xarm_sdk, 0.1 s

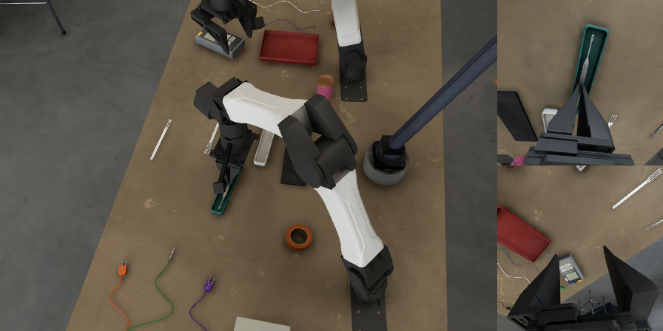R 363 -247 160, 0 4 -100, 65 76 3, 75. L 366 64 23, -1 1 -100, 96 -28 -1, 6. Camera 257 624 1003, 6 -52 -85, -100 -6 -3
right.set_servo_cartesian([362.7, -247.1, 160.4, 178.3, -1.6, 139.4])
right.set_gripper_position(850)
left.set_servo_cartesian([366.0, 63.6, 23.1, -179.3, -0.6, 73.6])
left.set_gripper_position(65)

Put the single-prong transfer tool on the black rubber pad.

left.set_servo_cartesian([366.4, 61.2, 46.5, -179.9, -0.2, 73.6])
left.set_gripper_position(0)
